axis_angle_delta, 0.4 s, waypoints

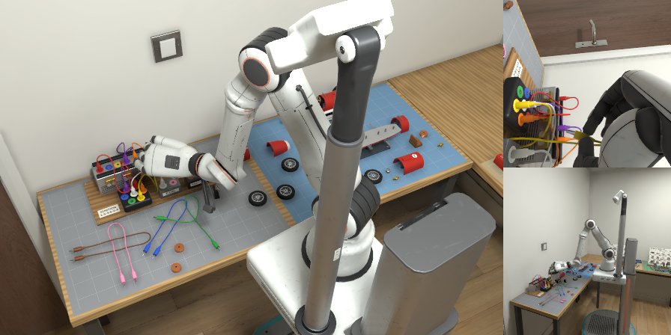R 613 229 149, 81 -8 -58, 33 87 35, 0, tips 24 52 154, 26 78 157, 9 62 97, -14 59 87, -31 56 79. Base. Camera -463 567 1269, 58 -36 -73, -54 -84 -1

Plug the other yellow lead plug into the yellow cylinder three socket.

position: 6.4 3.7 1.7; rotation: -0.63 -0.42 -0.65 25.8; thumb: 0.1 0.4 -0.2; index: 0.1 -0.5 -0.3; middle: 0.0 0.0 0.0; ring: 0.0 0.0 -0.1; little: 0.0 0.0 0.0
base: 0.0 0.0 0.0
